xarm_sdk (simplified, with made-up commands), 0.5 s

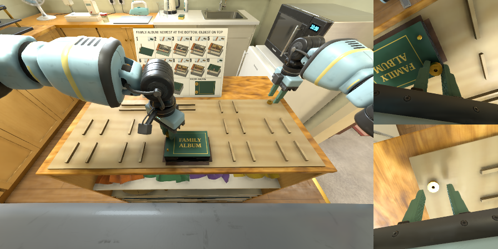R 648 -411 52, -3 -2 -100, -100 -1 3, 42. L 430 64 71, 1 0 -100, 61 80 1, 22. Base. Head 0 52. Camera 184 0 436, 62 0 -79, 0 -100 0
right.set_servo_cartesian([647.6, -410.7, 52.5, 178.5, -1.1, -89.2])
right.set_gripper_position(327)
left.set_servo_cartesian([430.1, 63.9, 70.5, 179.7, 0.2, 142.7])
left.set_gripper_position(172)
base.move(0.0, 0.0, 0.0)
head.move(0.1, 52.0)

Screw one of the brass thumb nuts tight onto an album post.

right.set_servo_cartesian([647.6, -410.5, 52.3, 178.5, -1.1, -89.2])
left.set_servo_cartesian([430.0, 63.9, 70.5, 179.6, 0.0, 79.0])
left.set_gripper_position(111)
base.move(-0.1, 0.0, 0.0)
head.move(-0.1, 51.9)
